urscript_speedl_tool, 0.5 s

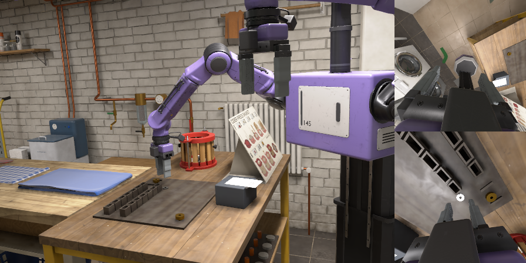R -158 421 1366, 0 100 0, -61 0 79, 40. L 131 58 720, 0 100 0, -49 0 87, 94. Base. Camera 494, -1 19 98, 100 6 0

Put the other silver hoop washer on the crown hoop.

speedl(in_tool([0.000, 0.000, 0.006, 0.00, 0.00, -0.01]), a=5) # right
rq_move(146) # right
speedl(in_tool([0.000, 0.000, 0.000, 0.00, 0.00, 0.00]), a=5) # left
rq_move(0) # left
set_base([0.000, 0.000, 0.000])
